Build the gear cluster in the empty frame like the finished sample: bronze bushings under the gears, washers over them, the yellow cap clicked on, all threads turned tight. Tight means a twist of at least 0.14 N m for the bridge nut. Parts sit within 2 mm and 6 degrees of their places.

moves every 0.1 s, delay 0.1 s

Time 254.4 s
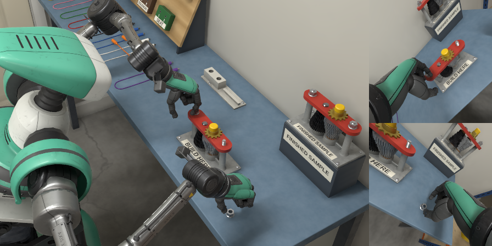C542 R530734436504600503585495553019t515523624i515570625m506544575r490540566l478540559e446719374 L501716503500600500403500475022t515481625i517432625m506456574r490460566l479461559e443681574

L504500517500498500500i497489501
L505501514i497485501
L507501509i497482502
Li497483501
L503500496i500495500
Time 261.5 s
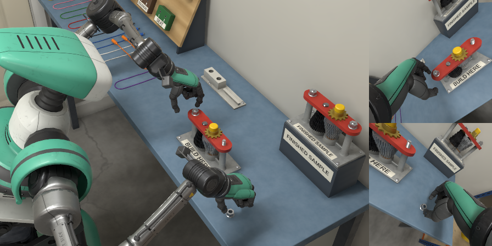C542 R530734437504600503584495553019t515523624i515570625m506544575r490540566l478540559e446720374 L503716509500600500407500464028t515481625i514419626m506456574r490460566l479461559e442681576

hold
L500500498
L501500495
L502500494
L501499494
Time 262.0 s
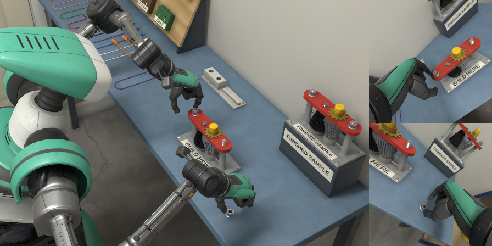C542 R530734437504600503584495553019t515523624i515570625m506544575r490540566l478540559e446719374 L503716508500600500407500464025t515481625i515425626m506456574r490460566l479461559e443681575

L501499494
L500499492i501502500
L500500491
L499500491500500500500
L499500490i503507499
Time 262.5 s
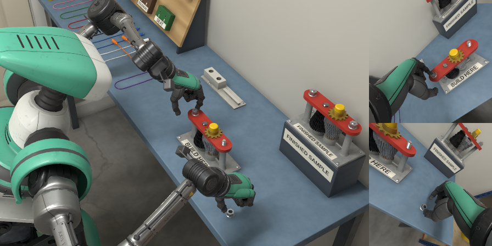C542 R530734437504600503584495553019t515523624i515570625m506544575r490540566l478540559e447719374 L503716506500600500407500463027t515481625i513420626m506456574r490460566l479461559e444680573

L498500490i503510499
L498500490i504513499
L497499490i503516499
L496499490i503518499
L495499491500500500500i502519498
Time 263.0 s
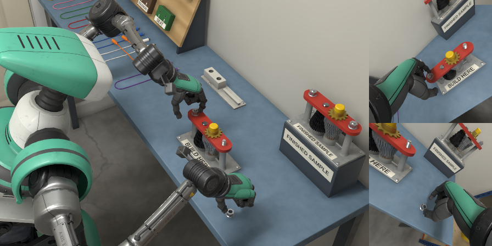C542 R531735437504600503584495553019t515523624i515570625m506544575r490540566l478540559e446720374 L504716503500600500407500462029t515481625i515417626m506456574r490460566l479461559e445680570

L495499497i500513498
L497499501i499497501
L498500503i498492501
L499500505i498491501
L498500506i499495500
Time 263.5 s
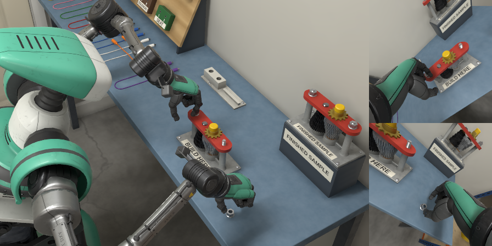C542 R530734437504600503584495553019t515523624i515570625m506544575r490540566l478540559e446719374 L502716501500600500407500462021t515481625i516432625m506456574r490460566l479461559e445680569

L499499508500499500500
L499500509i498495501
L500500511i497494501
L500500512i497493501
L500500514i496492500
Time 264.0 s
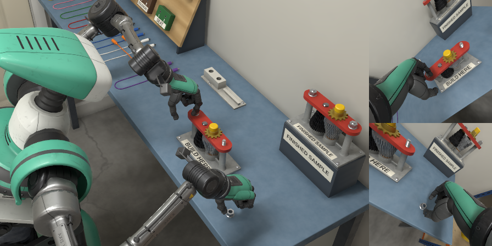C542 R530735436504600503585494553019t515523624i515570625m506544575r490540566l478540559e446719374 L502716502500600499407500463022t515481625i518430625m506456574r490460566l479461559e444680571

L500500515i495490500
L499500502500499500500i494489500 B500500500
L499500501500497500500i492488500
L500500502500497500500i493489500
Li493490500
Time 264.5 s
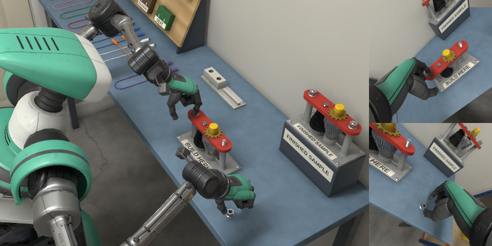C542 R530734436504600503585495553019t515523624i515570625m506544575r490540566l478540559e446720374 L501716501500600499406500465024t515481625i517427625m506456574r490460566l479461559e445681572

Li492490500
hold
L501499506501496500500
L501496502
L500492499
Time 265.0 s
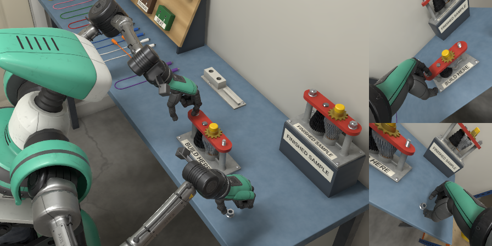C542 R530735436504600503585494553019t515523624i515570625m506544575r490540566l478540559e446720374 L501716501500600499407500464024t515481625i515426626m506456574r490460566l479461559e445681571

L500486500i495491499
L506487506501496500500
L519492520501491501500i500503500
L525501528501489501500i502508500e500501502
L518510520501492500500
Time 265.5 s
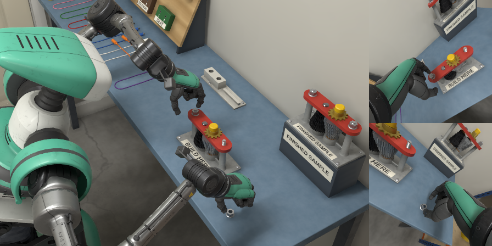C542 R530734437505600503584495553019t515523624i515570625m506544575r490540566l478540559e446719374 L504711504500600500410500457029t515481625i513418625m506456574r490460566l479461559e445679568

L506512507i502505500
hold
L499502500
hold
hold
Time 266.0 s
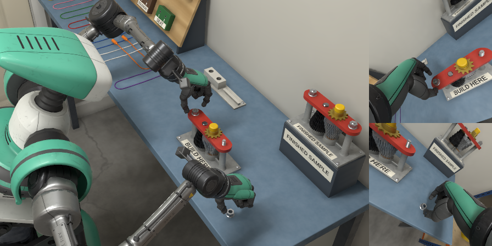C542 R530734436504600503585495553019t515523624i515570625m506544575r490540566l478540559e446720374 L509715509500600501413500451025t515481625i515426626m506456574r490460566l479461559e445680569

hold
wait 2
L499502497500505498500t501496500i500505500
L498503494501509496500t501495500
L498503496501508496500i500506500
L499501498t500495500i500506500
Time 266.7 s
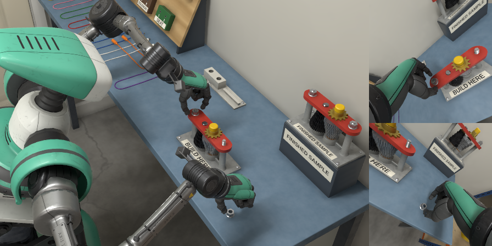C542 R530734436504600503585495553019t515523624i515570625m506544575r490540566l478540559e446720374 L509716507502600502410503456020t515478625i515429626m506456574r490460566l479461559e445681571

L500502500t500495500i500506500
L500502500t500495500i500506500
Lt500495500i500506500
Lt499495500i500506500
Lt500500499i501506500
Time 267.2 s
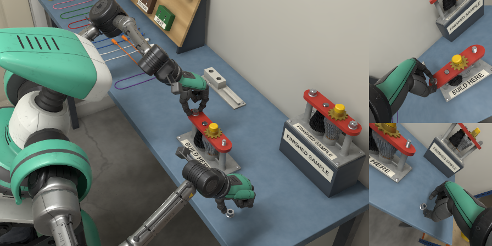C542 R530734436504600503585495553019t515523624i515570625m506544575r490540566l478540559e446720374 L509717507504600502409505459010t515472625i515438626m506456574r490460566l479461559e445681572

Lt500492498i501508498m500500499
Lt502482494i503516493m500500497r500500497l500500498
Lt503472490i505525488
Lt503469488i505527487m500500497r500500497l501500497
Lm500500497r500500497l501499497
Lm500500497r500500497
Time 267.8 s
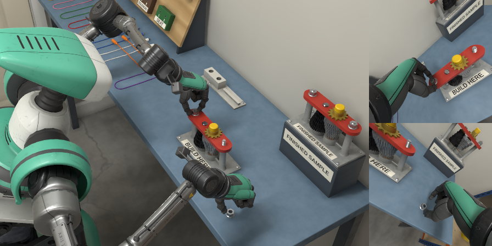C542 R530734436504600503585495553019t515523624i515570625m506544575r490540566l478540559e446720374 L509717507504600502409504459008t515471625i516440625m506456571r490460563l479461556e445681572

Lm500500497r500500497l500500498
Lm500500497r500500497l500500498
Lm500500497l500500498
Lt504469488m500500497r500499498l500499498
Lm500500497r500499498
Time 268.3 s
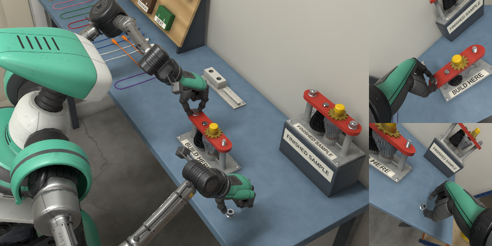C542 R530734436504600503585495553019t515523624i515570625m506544575r490540566l478540559e446720374 L509717507504600502409504459008t515471625i516440625m507456566r490460558l479460553e445681572

Lm500500497l500499499
Lm500499498r500499499l500499499
L500499500500501500500l500499499
L500499500500505500500r499499499
L500499500500510499500r499499499
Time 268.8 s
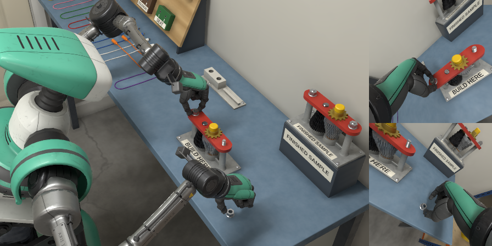C542 R530734436504600503585495553019t515523624i515570625m506544575r490540566l478540559e446720374 L509717507503600501408503460005t516468624i516441625m507455563r490458557l478458551e445682572

L499498500500513499500t503475490
L499498500500513499500i505527487
L500499499500513500500r500499500
L499499499500513500500t500475490
L499498499500513500500e496503511
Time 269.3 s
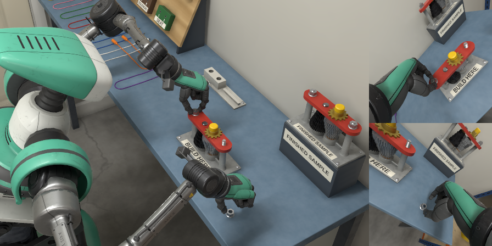C542 R530734436504600503585495553019t515523624i515570625m506544575r490540566l478540559e446720374 L509717507504600501402504481004t518467624i516441625m507455563r490457556l478458551e444684577

L500498499500513500500
L500498499500513500500
L499499500500513499500
L499499499499510499500
L500498499500507500500
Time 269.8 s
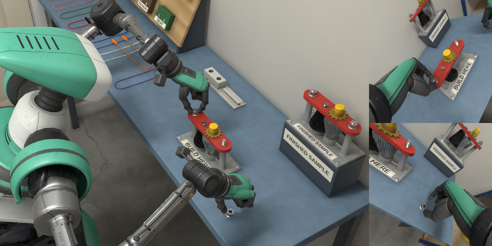C542 R530734436504600503585495553019t515523624i515570625m506544575r490540566l478540559e446719374 L509717507504600500400504503004t519467624i516441625m507455563r490457556l478458551e443687582

L500498499500505500500
L499498499500504500500t497476490
L499498499499504500500
L499499499500505500500
L499498499500505500500
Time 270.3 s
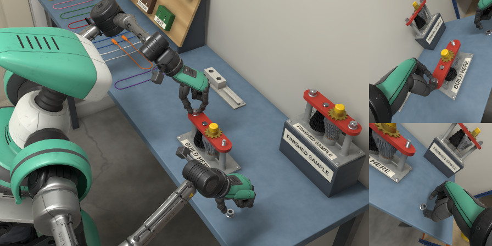C542 R530734436504600503585495553019t515523624i515570625m506544575r490540566l478540559e446719374 L509717507504600499401504510004t520467624i516441625m507455563r490457556l478458551e443689584

L499498499500505500500t495476490i505528487
L500498499500505500500
L499498499500505500500
L499498499500504500500
L499499499499504500500
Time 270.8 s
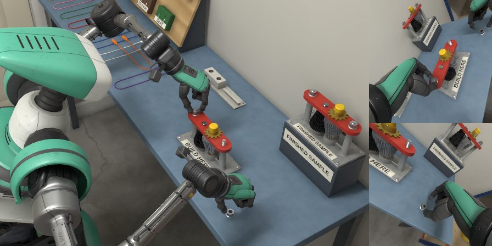C542 R530734436504600503585495553019t515523624i515570625m506544575r490540566l478540559e446719374 L509717507504600500402504518004t520467624i516441625m507455563r490457556l478458551e443690585

L499498499499505500500
L499498499500505500500t494476490
L500499499500505500500
L499498499500505500500
L499498499500505500500
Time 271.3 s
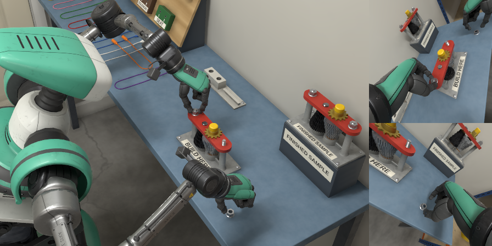C542 R530734436504600503585495553019t515523624i515570625m506544575r490540566l478540559e446719374 L509717507504600499403504526004t520467624i516441625m507455563r490457556l478458551e443691586

L499499499500504500500t493476490i505528486
L499499500500499500500
hold
hold
hold
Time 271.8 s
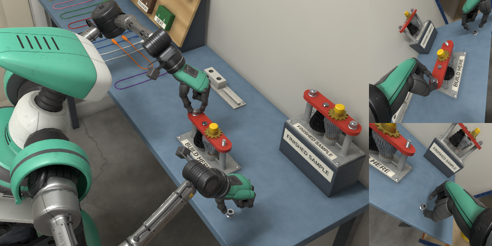C542 R530734436504600503585495553019t515523624i515570625m506544575r490540566l478540559e446719374 L509717507504600499404504527004t519467624i516441625m507455563r490457556l478458551e443692587

Lt492476490
L499499500500503500500
L500498499500509500500
L500498499499512499500
L499498500499509499500
L499498500
Lt491476490i506529486
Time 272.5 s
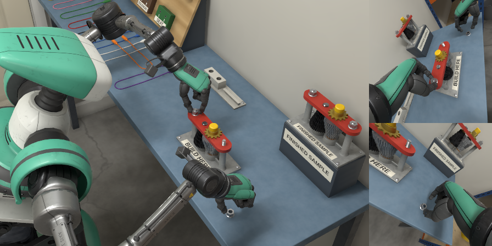C542 R530734436504600503585495553019t515523624i515570625m506544575r490540566l478540559e446719374 L509717507504600498407505537004t519467624i516441625m507455563r490457556l478458551e443694588

hold
Lt493479492i505525489
R499500500500495500500 Lt496491497i502511496
R498501500500489500500 Lt500501500i500499500
R498502500500484500500 Lt500501500i500499500
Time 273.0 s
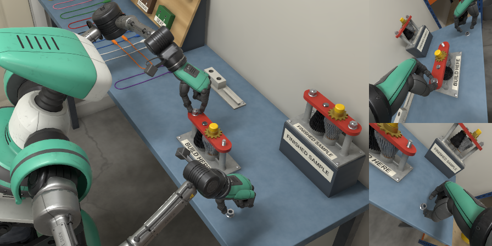C542 R530735436504600503583495555019t515523624i515570625m506544575r490540566l478540559e446719374 L509717507504600498408505538005t519467624i516441626m507455563r490457556l478458551e443694588

R498503499501483500500 Lt500502500i500499500
R498506499501484500500 L499493500i500499500
R498509499500486500500 L500486500t499504500i499496500m500500501
R499512500500491500500 L500481500t498506500i500492499m500499503r500500503l500501501
R499514500500496500500 L499481500t497505500i500493499m500501506r500502506l501502505
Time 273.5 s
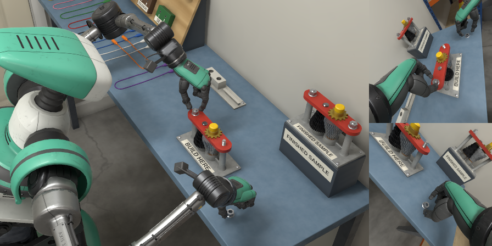C542 R530738436503600504564495576019t515523624i515570625m506544575r490540566l478540559e447720374 L509713507504600498408505538011t519472624i515436626m507455563r490457556l478458551e443693588

R499511500 L499487500t497503500i500496500m500502508r500504505l500501504
Lm500502507r500502505l500500504
L500499500m500500502r500501504l501501504
L501500500t499500500i500501500m499500502r500499503
Lm499500502r500500502l501501503
